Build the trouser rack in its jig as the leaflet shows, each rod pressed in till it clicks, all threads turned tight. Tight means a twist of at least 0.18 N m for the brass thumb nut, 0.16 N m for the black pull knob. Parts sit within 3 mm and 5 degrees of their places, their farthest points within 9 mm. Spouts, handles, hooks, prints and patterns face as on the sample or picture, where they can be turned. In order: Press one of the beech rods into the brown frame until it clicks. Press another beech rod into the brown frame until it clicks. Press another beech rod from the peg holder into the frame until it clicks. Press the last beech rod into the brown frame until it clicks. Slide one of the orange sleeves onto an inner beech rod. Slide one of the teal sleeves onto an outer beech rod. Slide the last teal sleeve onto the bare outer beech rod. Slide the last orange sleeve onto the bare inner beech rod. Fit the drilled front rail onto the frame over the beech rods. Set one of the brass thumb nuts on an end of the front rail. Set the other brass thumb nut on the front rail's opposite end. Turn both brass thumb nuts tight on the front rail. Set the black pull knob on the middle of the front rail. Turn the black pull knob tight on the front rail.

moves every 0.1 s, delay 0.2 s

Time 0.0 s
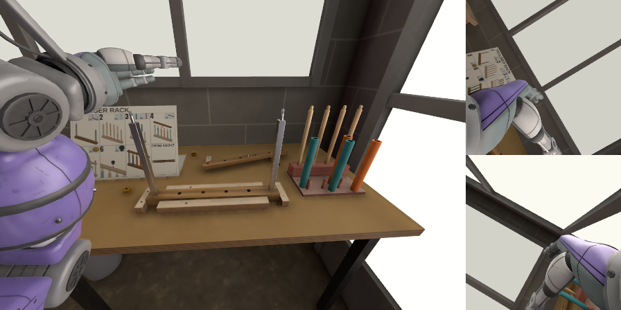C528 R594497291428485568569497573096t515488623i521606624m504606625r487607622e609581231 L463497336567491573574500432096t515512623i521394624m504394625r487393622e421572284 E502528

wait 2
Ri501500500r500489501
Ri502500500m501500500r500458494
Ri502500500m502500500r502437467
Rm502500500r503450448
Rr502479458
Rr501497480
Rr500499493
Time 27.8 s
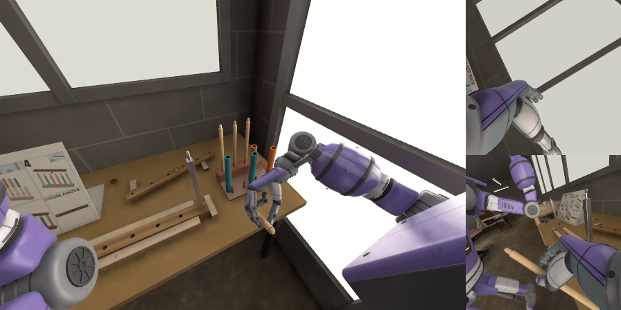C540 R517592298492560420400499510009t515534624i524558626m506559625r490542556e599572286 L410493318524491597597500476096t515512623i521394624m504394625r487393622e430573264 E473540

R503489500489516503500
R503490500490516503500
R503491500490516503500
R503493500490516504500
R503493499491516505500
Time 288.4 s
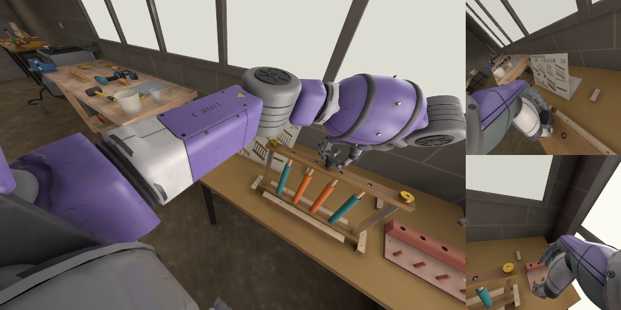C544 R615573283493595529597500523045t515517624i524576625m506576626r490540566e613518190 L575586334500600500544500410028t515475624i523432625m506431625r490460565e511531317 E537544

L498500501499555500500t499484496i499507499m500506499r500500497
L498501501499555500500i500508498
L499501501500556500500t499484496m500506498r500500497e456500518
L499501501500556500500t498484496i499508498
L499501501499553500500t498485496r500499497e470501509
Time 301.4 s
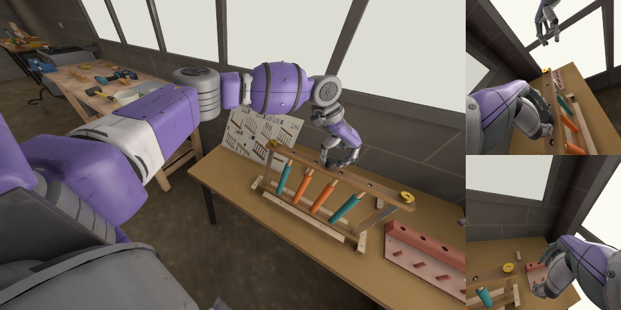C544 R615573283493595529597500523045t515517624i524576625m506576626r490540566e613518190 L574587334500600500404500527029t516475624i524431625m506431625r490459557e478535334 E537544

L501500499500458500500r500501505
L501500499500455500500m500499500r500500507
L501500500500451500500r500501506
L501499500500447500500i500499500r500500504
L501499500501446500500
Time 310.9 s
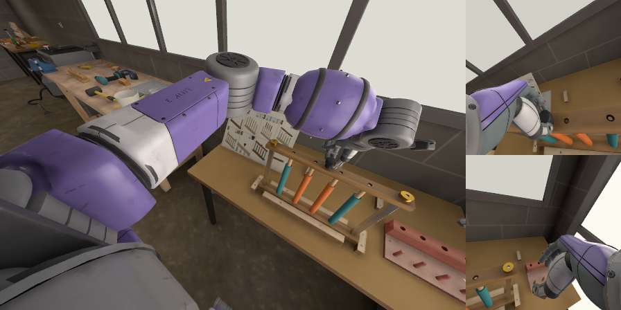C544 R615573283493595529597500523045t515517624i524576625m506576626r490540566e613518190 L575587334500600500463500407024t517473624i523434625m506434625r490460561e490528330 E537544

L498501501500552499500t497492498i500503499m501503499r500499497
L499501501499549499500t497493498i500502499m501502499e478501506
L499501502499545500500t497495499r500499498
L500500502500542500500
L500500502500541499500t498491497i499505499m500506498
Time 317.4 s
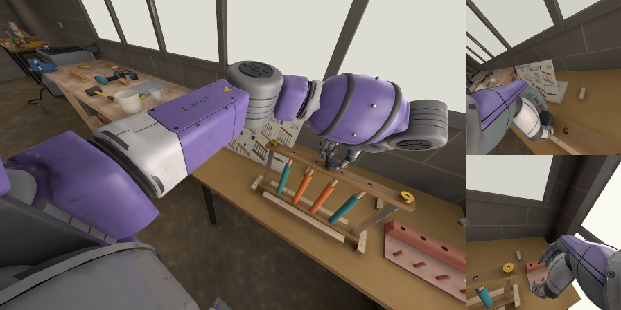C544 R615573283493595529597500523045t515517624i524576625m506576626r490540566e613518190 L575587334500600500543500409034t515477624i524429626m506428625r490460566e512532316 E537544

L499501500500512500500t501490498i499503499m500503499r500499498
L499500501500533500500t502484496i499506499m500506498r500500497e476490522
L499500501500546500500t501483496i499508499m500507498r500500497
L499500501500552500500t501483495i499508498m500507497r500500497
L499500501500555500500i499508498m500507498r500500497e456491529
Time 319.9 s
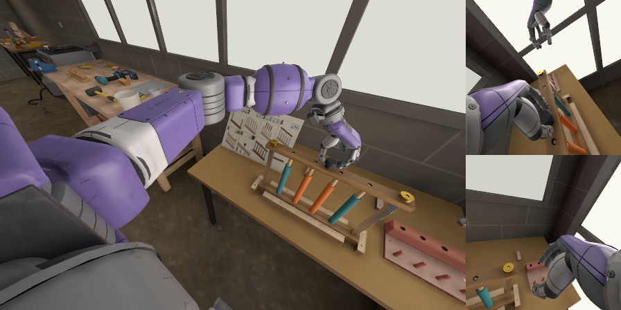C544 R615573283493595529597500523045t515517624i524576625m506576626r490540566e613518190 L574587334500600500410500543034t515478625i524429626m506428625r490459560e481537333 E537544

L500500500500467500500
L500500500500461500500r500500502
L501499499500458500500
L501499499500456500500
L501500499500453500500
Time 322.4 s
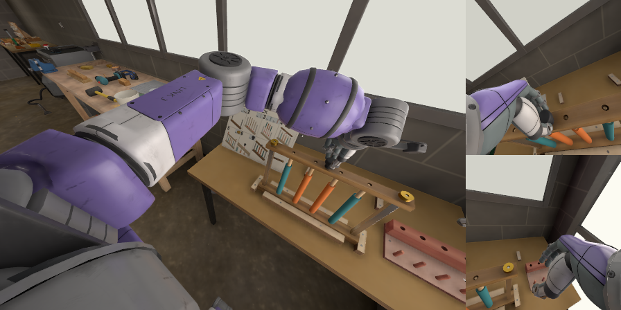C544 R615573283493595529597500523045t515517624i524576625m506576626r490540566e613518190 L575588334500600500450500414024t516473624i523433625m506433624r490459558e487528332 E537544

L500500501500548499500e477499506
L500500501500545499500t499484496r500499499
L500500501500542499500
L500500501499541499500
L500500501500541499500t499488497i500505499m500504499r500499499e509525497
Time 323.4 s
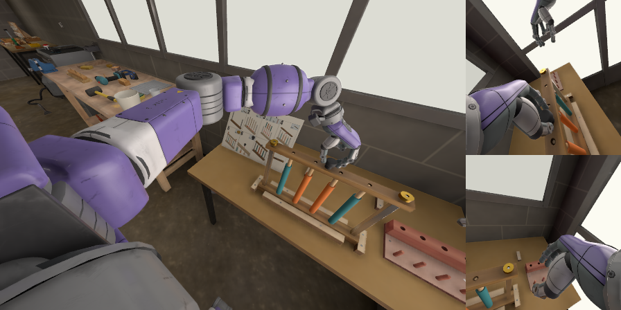C544 R615573283493595529597500523045t515517624i524576625m506576626r490540566e613518190 L574588335500600500411500546027t518474624i523431625m506433624r490458556e483539332 E537544

Lt498502500
Li500499500
L500500500500499500500t500503500i501499500m500498500r500501503
L500500499501491500500t500502500i501499501m500498501r500501505
L500500499501481500500i500499500r500501505
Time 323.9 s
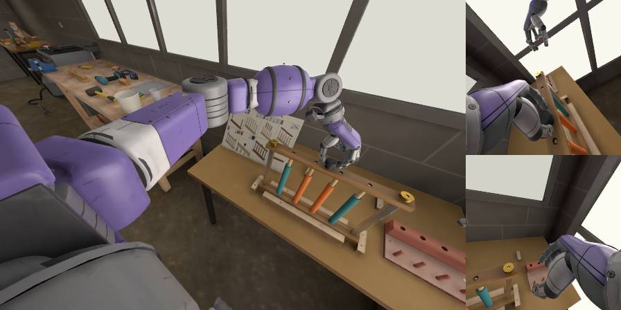C544 R615573283493595529597500523045t515517624i524576625m506576626r490540566e613518190 L575588334500600499413500549032t516477624i523429625m506430624r490458557e483539332 E537544

L500499500500470500500i500499500r500501506
L499500500500463500500i500499500
L499500500500459500500
L500500499499457500500r500500501e496499502
L501500499499456499500r500500501e504510500
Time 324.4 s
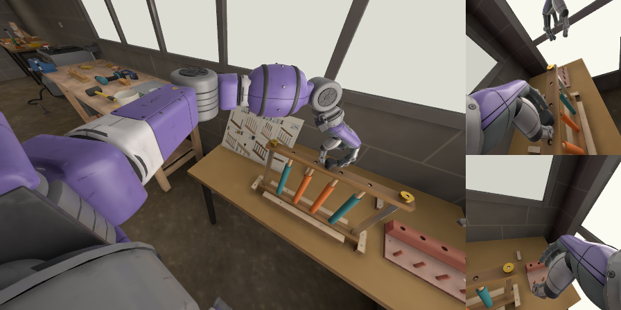C544 R615573283493595529597500523045t515517624i524576625m506576626r490540566e613518190 L574588334499600501401499513036t515478624i524428625m506428625r490460565e477535334 E537544

L501501500500452500500
L502498501501449500500
L501499500501446500500
L501500500501446500500
L500500500501454500500e537497484
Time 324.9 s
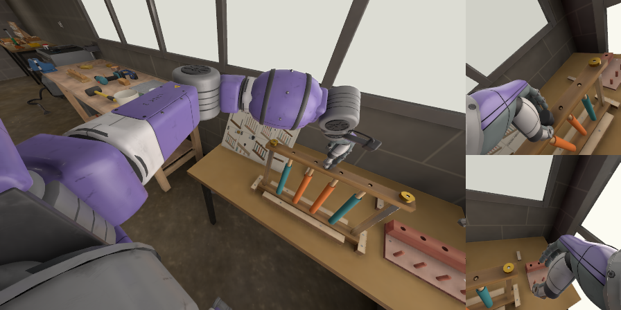C544 R615573283493595529597500523045t515517624i524576625m506576626r490540566e613518190 L574587334500600499423499436036t515478624i524428625m506428625r490460566e481535333 E537544

L500500500500465500500e529493486
L500500501500480501500
L499501500500492501500
hold
Lt500499500i500501500m500502500
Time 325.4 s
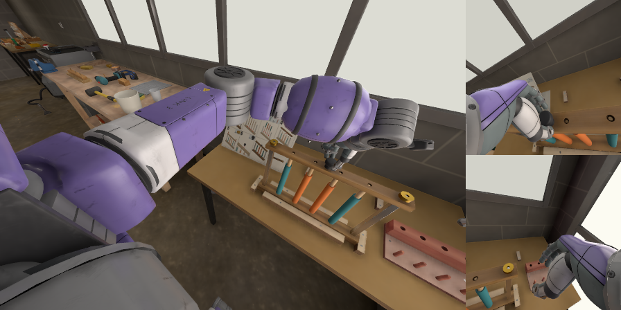C544 R615573283493595529597500523045t515517624i524576625m506576626r490540566e613518190 L575587334500600500484500401036t515478624i524428625m506428625r490460566e497534327 E537544

Lt500496500i500504500m500505500
Lm500505500
Lt499496500i500504500m500505500
Lt499497500i500504500m500505500
Lt500502500i500504500m500501500
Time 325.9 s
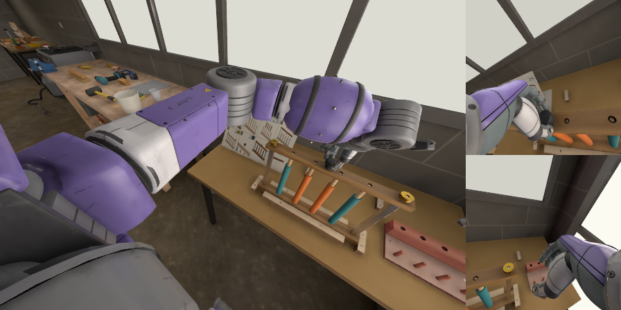C544 R615573283493595529597500523045t515517624i524576625m506576626r490540566e613518190 L574587334500600500484500401029t516476624i524431625m506432625r490460566e497534327 E537544

Lt500498500i500501500m500502499
Lt501485496i499505498m500507497r500500498
Lt502476493i498509497m499511496r500500497
Lr500500497
Li499510498m499511496r500500497
L500500500500504500500t502480494r500500497
L500500500500509500500i499510497m500511496r500500497
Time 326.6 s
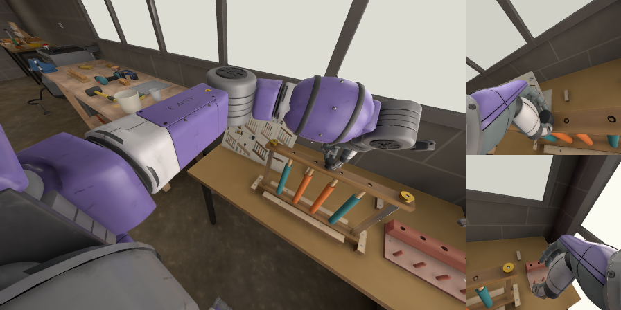C544 R615573283493595529597500523045t515517624i524576625m506576626r490540566e613518190 L574587334500600500484500401024t515473624i523434625m506434625r490460563e497534327 E537544

L500500500500516500500r500500497
L500500500500522500500t501478493i498511497m500511496r500499497
L501500500500526500500t500475491i498512496m500512495
L501500500500526500500t498472490i499514496m500512495r500499498e480497509
L501500499499519500500t497471489i499515495m500513494r500499498
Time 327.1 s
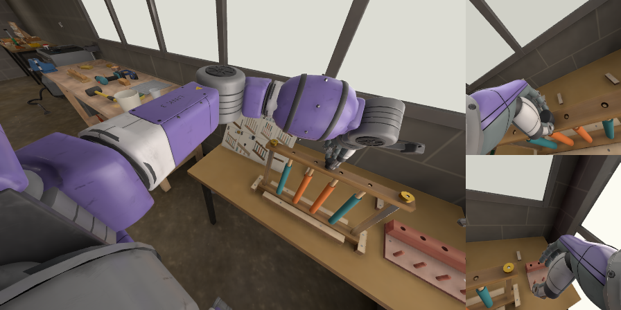C544 R615573283493595529597500523045t515517624i524576625m506576626r490540566e613518190 L574587334500600500455500410023t519473624i523434625m505436625r490459558e490534330 E537544

hold
Lt495471489r500499499
hold
L501500499500501499500
L502500499500506499500
L502500499500514500500t494471489m501512495
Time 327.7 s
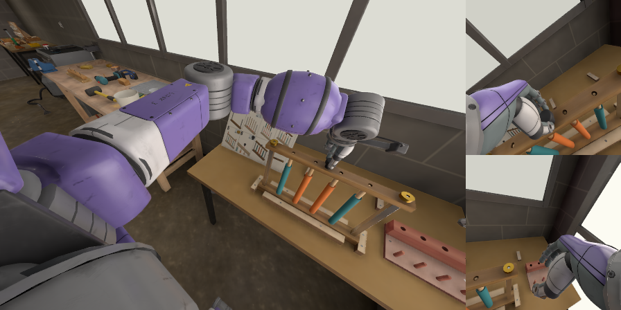C544 R615573283493595529597500523045t515517624i524576625m506576626r490540566e613518190 L574587334500600500441500419022t520472624i523434625m505437625r490457556e486533332 E537544

L502500498500518500500
L502500498500519500500t493471489
L502500498500514500500
Lt491471488
hold
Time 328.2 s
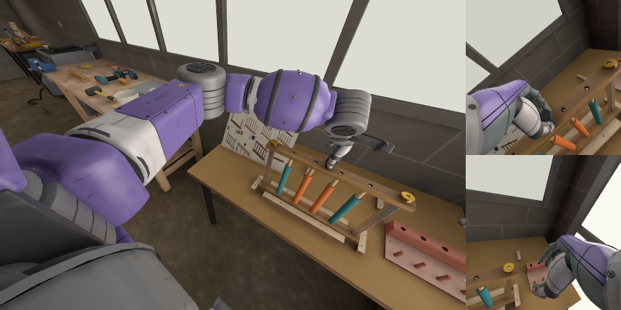C544 R615573283493595529597500523045t515517624i524576625m506576626r490540566e613518190 L574587334500600500426500433022t520473624i523434625m506437625r490457556e482533333 E537544

Lt488471488m500511495
L501500500500500500500
hold
Lt487471488
L501500499
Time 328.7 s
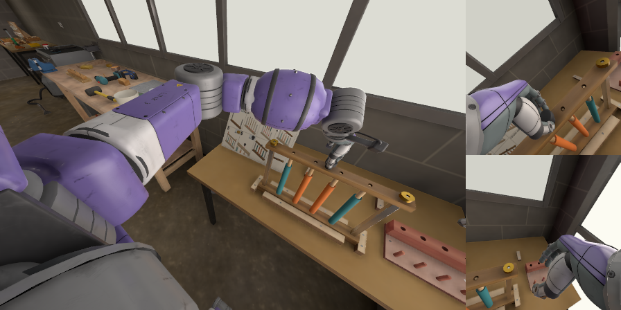C544 R615573283493595529597500523045t515517624i524576625m506576626r490540566e613518190 L574587334500600501423500436022t521473624i523434625m506437625r490457556e481534333 E537544

L500500500500500500500t486471488
hold
hold
hold
hold
L502500498499498500500t492484495i500508498m500506498
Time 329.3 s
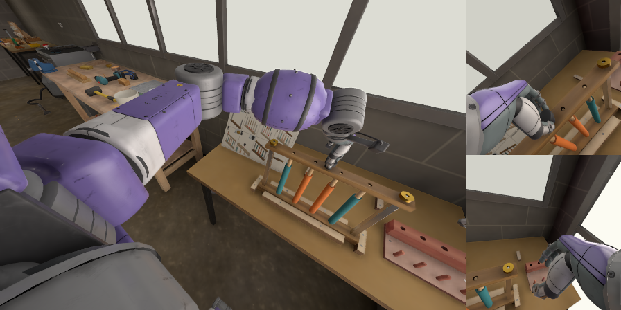C544 R615573283493595529597500523045t515517624i524576625m506576626r490540566e613518190 L574587334500600501424500435022t521472624i523434625m506437625r490457556e481534333 E537544

L503500497499492500500t499499500i500501500m500501500
L503500496500486499500t500501500i500499500m500499500
L502500496500481499500t501501500i500498500m500499500
L502501496500481500500t501501500i500498500m500498500
L502500497500483500500t501502500i500497500m500498500
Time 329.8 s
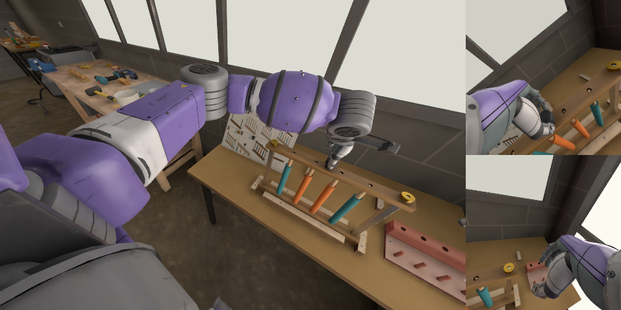C544 R615573283493595529597500523045t515517624i524576625m506576626r490540566e613518190 L575587334500600500438500422027t520475624i523432625m505435625r490457556e485534332 E537544

L501498498500490500500t498507500i500492500m501491499r500501503
L501494498t496510500i500490500m502486499r500501505
L500487499t496508500i500493500m502487499r500501505
L500481500t497504500m501495500r500501506e500486500
L500475501t498501500m500501501r500501505
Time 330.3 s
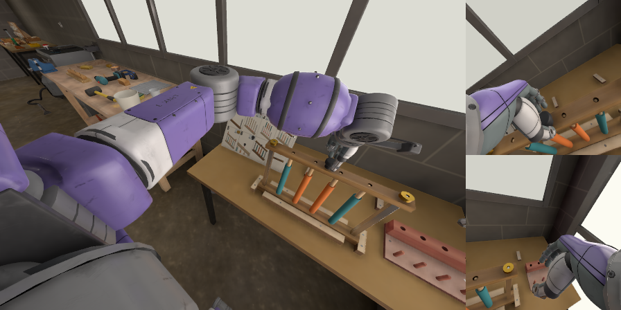C544 R615573283493595529597500523045t515517624i524576625m506576626r490540566e613518190 L575585333500600500451500413045t518483624i523423625m506423625r490458559e489534331 E537544

L499470500r500501504
L495468499
L488467497
L474473494
L462482491
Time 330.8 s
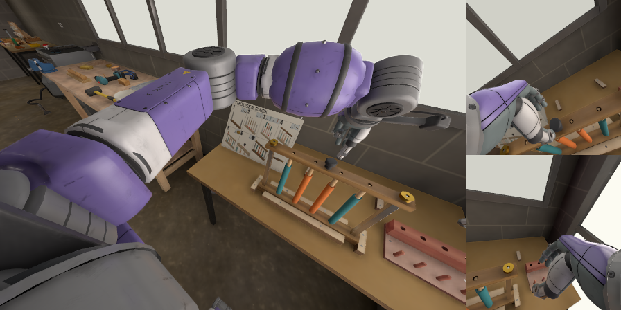C544 R615573283493595529597500523045t515517624i524576625m506576626r490540566e613518190 L573569332500600500451500413049t515485624i523421625m507421626r490460566e487525331 E537544

L458488491e466491508
L463491492
L473494494
L482498495
L491499498
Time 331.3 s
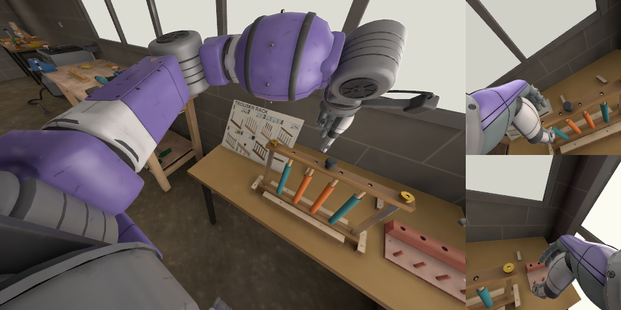C544 R615573283493595529597500523045t515517624i524576625m506576626r490540566e613518190 L556563329501600500450501413049t515485624i523421625m507421626r490460566e474521334 E537544

hold
hold
hold
hold
hold
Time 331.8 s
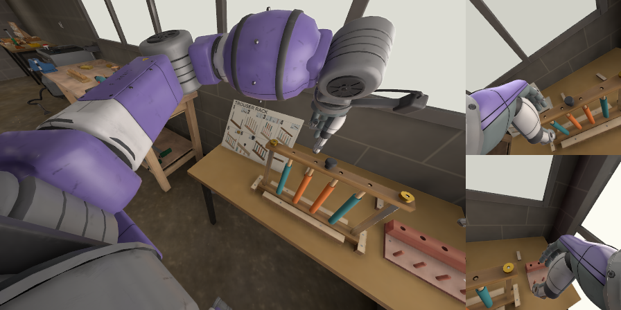C544 R615573283493595529597500523045t515517624i524576625m506576626r490540566e613518190 L552563328500600500451500413049t515485624i523421625m507421626r490460566e470521335 E537544

hold
hold
hold
hold
hold
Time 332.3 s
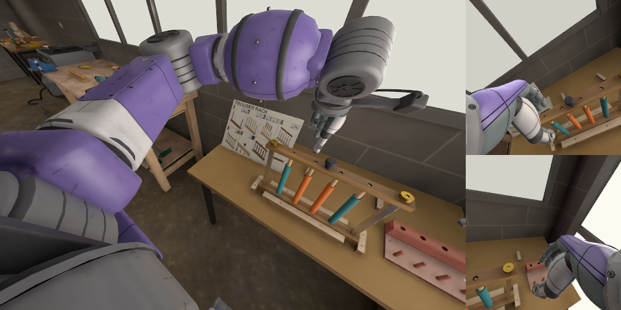C544 R615573283493595529597500523045t515517624i524576625m506576626r490540566e613518190 L552563328500600500451500413049t515485624i523421625m507421626r490460566e470521335 E537544

done
